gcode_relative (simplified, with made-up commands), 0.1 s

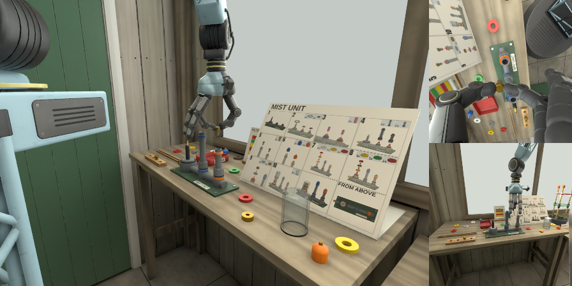R 484 -261 191, 1 1 -100, -60 80 0, 12, tips 0 -20 158, 30 98 175, 0 15 160, -30 94 176. Camera -216 -461 312, 93 28 -23, 28 -96 -1

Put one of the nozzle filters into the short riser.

G91 G1 X-10.1 Y-3.7 Z-3.9 A0.0 B0.0 C0.0 S0.0
